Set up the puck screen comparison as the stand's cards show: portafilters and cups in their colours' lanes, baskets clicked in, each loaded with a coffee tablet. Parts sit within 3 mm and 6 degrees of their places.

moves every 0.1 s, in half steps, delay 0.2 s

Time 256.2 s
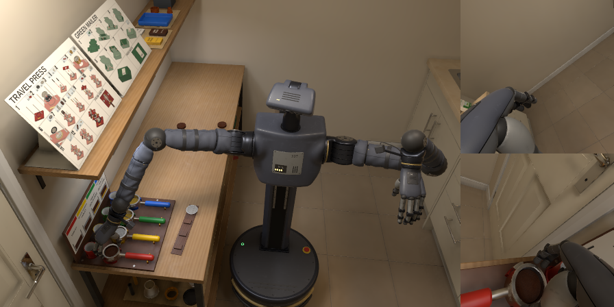C542 R368845484500600500426500432067t515506625i524588625m506588625r490540563l479539559e424739540 L636740451500600500512500599096t515512623i521394624m504394625r487393622l472396602e689745508

R500484500r500500502
R500476500
R500470500
R500466500
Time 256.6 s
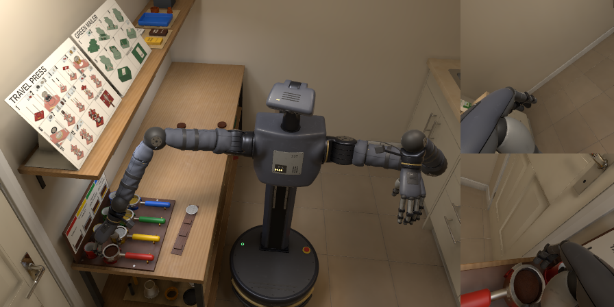C542 R368842484500600500426500432066t515506625i524587625m506587625r490540566l479539559e424737542 L636740451500600500512500599096t515512623i521394624m504394625r487393622l472396602e689745508

R500472500
hold
hold
hold
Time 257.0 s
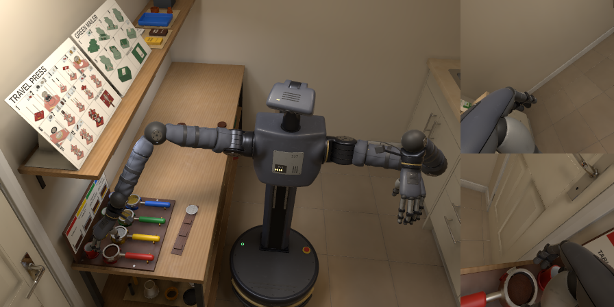C542 R368837484500600500426500432066t515506625i524587625m506587625r490540566l479539559e424734544 L636740451500600500512500599096t515512623i521394624m504394625r487393622l472396602e689745508

R501500502
hold
hold
hold
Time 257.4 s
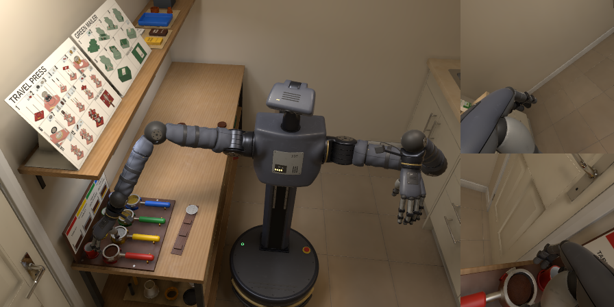C542 R368837484500600500426500432066t515506625i524587625m506587625r490540566l479539559e424734544 L636740451500600500512500599096t515512623i521394624m504394625r487393622l472396602e689745508

R500498500
R501496502502498499500
R501492504
R503486507
R504484509503500501500e503486514
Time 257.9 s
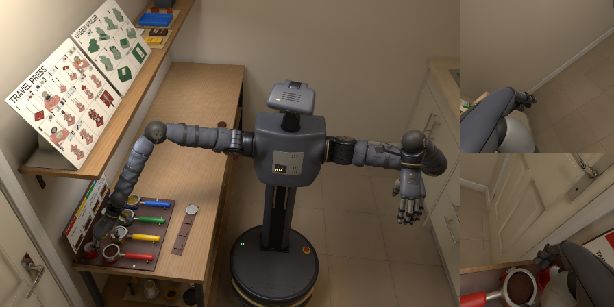C542 R368836485500600501427501432066t515506625i524587625m506587625r490540566l479539559e424734546 L636740451500600500512500599096t515512623i521394624m504394625r487393622l472396602e689745508

R502482512e503488518
R504480516503498501500e502488523
R505478519503498501500e504484526
R506478521503498501500e503486529
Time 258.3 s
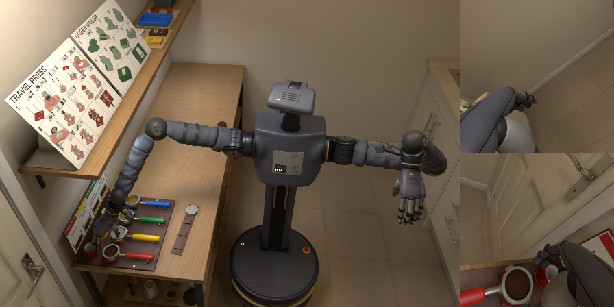C542 R369833487500600502427501432066t515506625i524587625m506587625r490540566l479539559e425731550 L636740451500600500512500599096t515512623i521394624m504394625r487393622l472396602e689746508

R505478524503500501500e504486533
R508478527504500500500e505486536
R510480531504500500500e505490541
R508480533e506490545
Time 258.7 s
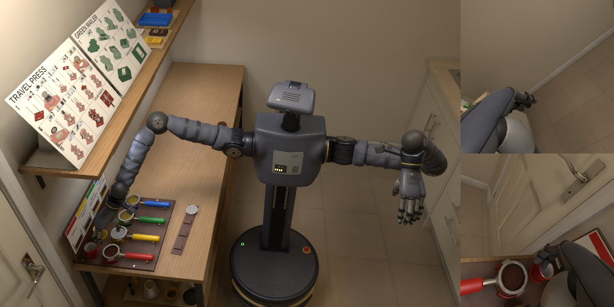C542 R370827493499600504428502431066t515506625i524587625m506587625r490540566l479539559e426728556 L636740451500600500512500599096t515512623i521394624m504394625r487393622l472396602e689745508

R510482532503502501500e506494545
R513486534e505500547
R515490535e506504549
R515494535502500499500e506506549
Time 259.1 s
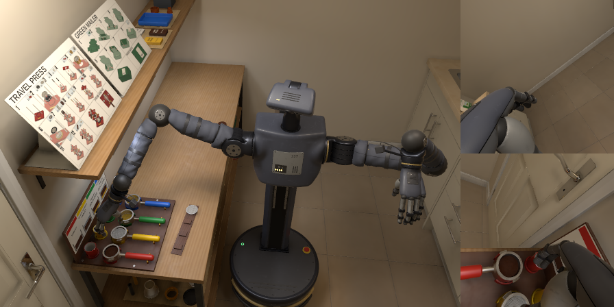C542 R372824500498600506427502432066t515506625i524587625m506587625r490540566l479539559e427726566 L636740451500600500512500599096t515512623i521394624m504394625r487393622l472396602e689746508

R518498531502502499500e506512549
R520500529e507514547
R523504526e507518547
R523506521499502498500e506522545
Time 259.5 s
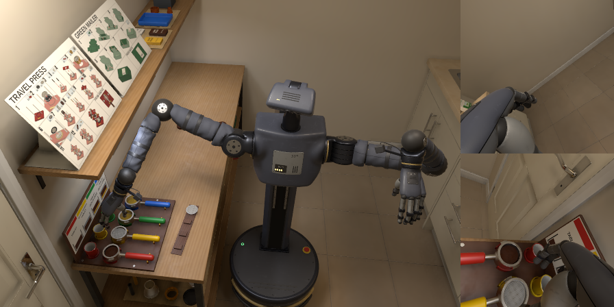C542 R376823507498600507426503432066t515506625i524587625m506587625r490540566l479539559e429728577 L636740451500600500512500599096t515512623i521394624m504394625r487393622l472396602e689746508

R524508517e507522540
R525510514497500499500e506526538
R527510509e505530536
R526510505497500499500e505528530
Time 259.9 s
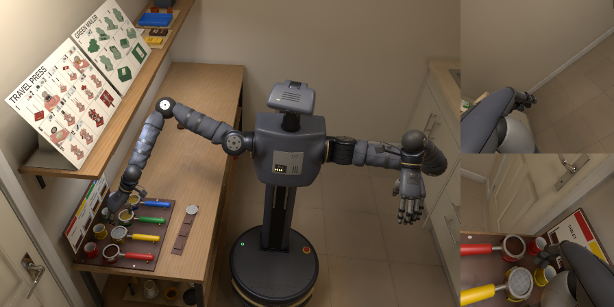C542 R381824511499600506426503433066t515506625i524587625m506587625r490540566l479539559e430734586 L636740451500600500512500599096t515512623i521394624m504394625r487393622l472396602e689745508

R525512503497500499500e506526526
R523510500496500500500e505526524
R522508496496498500500e503528520
R518508497497498499500e504520516
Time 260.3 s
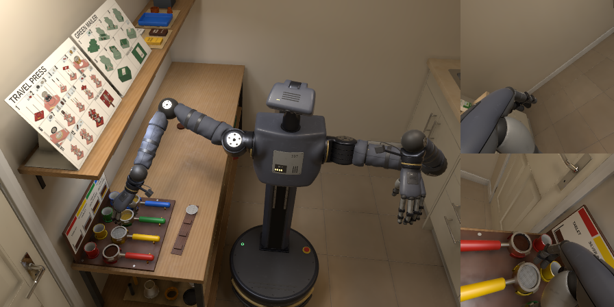C542 R386827512499600503426502433066t515506625i524587625m506587625r490540566l479539559e432740592 L636740451500600500512500599096t515512623i521394624m504394625r487393622l472396602e689745508

R516508498497500499500e502520512
R514504497497500499500e502518512
R509502496e501514508
R506502498
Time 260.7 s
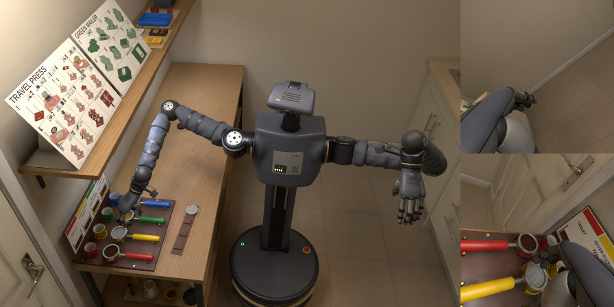C542 R390828511500600501426500432066t515506625i524587625m506587625r490540566l479539559e432744595 L636740451500600500512500599096t515512623i521394624m504394625r487393622l472396602e689745508

R504502499
hold
hold
hold
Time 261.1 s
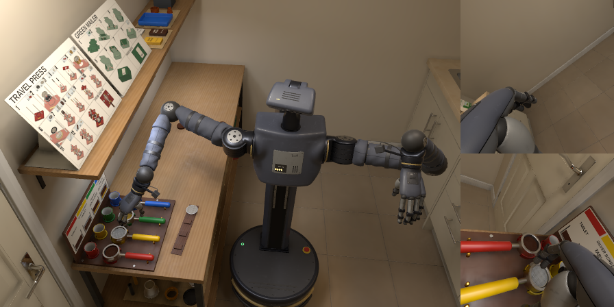C542 R392829510500600500427500432066t515506625i524587625m506587625r490540566l479539559e432745596 L636740451500600500512500599096t515512623i521394624m504394625r487393622l472396602e689745508

B500500498
B500500492
B500500482
B500500471
R499500503 L497500499 B500500462
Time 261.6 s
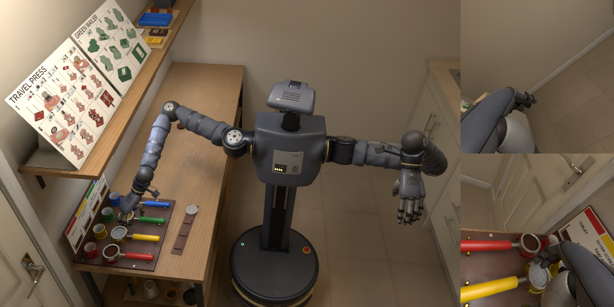C542 R391829513500600500426500433066t515506625i524587625m506587625r490540566l479539559e433745599 L634740450500600500513500599096t515512623i521394624m504394625r487393622l472396602e688745505

B500500455
R499500503 B500500448
L498500501 B500500441
R499500503 B500500434
